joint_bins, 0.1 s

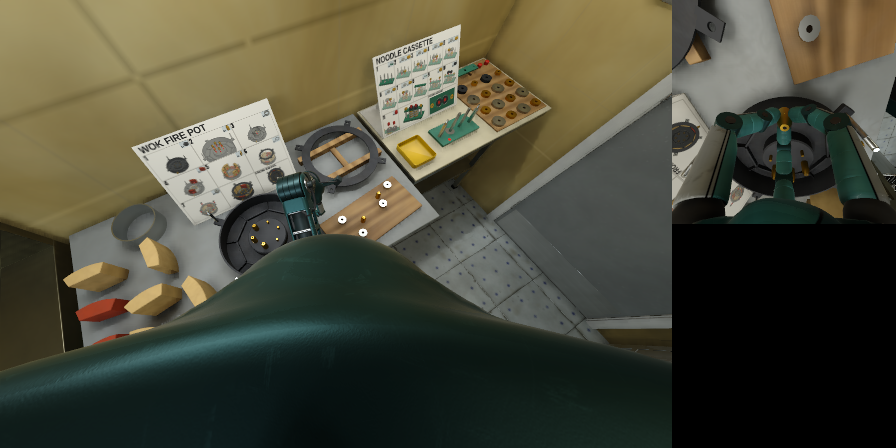R joints -16 8 115 -18 -86 -156, 458 74 109, 1 0 -100, -98 22 -1, 11, tips 0 -14 150, 13 7 151, -12 7 150. Torso joints 730. Base. Camera 90 -1 802, 41 -1 -91, -2 -100 0

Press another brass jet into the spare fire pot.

114 130 127 124 124 131 31 128 128 128 128 128 128 128 128 128 128 128 128 128
